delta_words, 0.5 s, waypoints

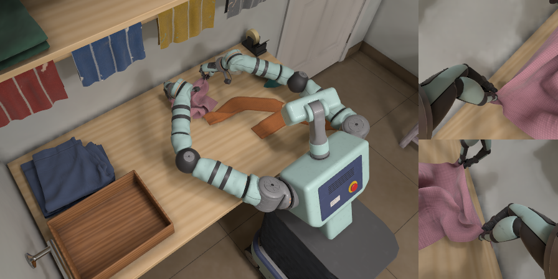R -1 1170 1136, -16 96 22, -95 -21 23, 0, tips 12 32 106, 18 41 105, 2 43 106. L -154 1170 1021, -9 99 13, 59 16 -79, 0, tips 12 -32 105, 19 -41 105, 4 -39 105. Base. Camera 2052, 1 83 56, 100 -2 0

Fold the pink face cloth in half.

R left 17 down 49 away 23 tipaway 1 cw 3 tipleft 2t506539477i497477487m502488493 L left 19 down 51 away 22 tipaway 1t505465480i495524485m500510494 B500500500
